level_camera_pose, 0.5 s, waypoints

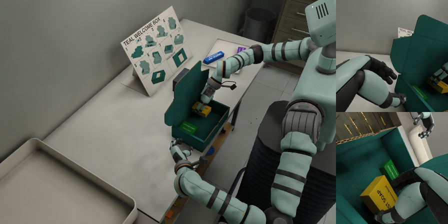R 150 954 908, -22 96 16, -56 1 -83, 49, tips 13 8 105, 18 69 106, 3 69 106. L 62 895 656, 42 46 78, 81 18 -55, 31, tips 13 -17 105, 17 -61 105, 3 -61 105. Base. Camera 1860, 0 73 68, 100 0 0
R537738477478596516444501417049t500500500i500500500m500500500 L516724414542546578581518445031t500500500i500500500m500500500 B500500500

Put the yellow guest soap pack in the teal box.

R537747477477596516444500417034t500504500i500499500m500499500
